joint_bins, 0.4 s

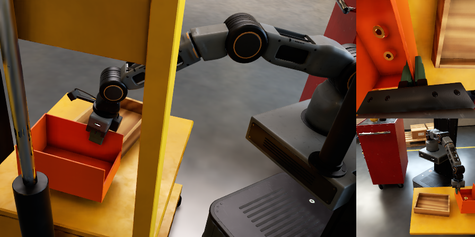R joints -61 72 51 -7 44 19, 385 567 125, 18 17 -97, 73 -69 2, 4. Torso joints 279. Camera -367 872 757, 66 -51 -56, -54 -83 12

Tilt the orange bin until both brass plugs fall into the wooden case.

142 94 169 123 77 108 4 128
